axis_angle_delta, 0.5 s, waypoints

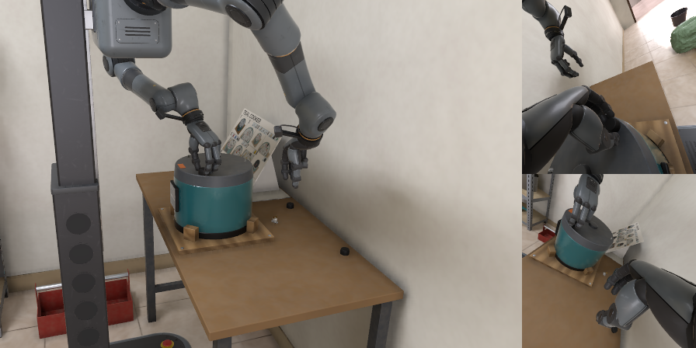R 413 -248 267, 0 0 -100, 17 98 0, 42, tips 16 18 124, 26 76 125, 6 76 125, -13 40 66. L 238 -12 233, 0 0 -100, -47 88 0, 27, tips 16 -25 123, 26 -69 124, 6 -68 124, -13 -40 66. Base. Camera -116 -1300 682, 36 87 -33, 93 -37 5

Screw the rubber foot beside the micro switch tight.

right position: -0.1 0.0 0.0; rotation: -0.14 -0.99 0.03 0.1; gripper: 4.2; thumb: 0.0 -0.1 0.0; index: 0.0 0.1 0.0; middle: 0.0 0.0 0.0; ring: 0.0 0.0 0.0
left position: -0.1 -0.1 0.0; rotation: 0.24 -0.77 -0.59 0.2; gripper: 2.4; thumb: 0.0 -0.1 0.0; index: 0.0 -0.1 0.0; middle: 0.0 0.4 0.0; ring: 0.0 0.0 -0.1
base: 0.0 0.0 0.0
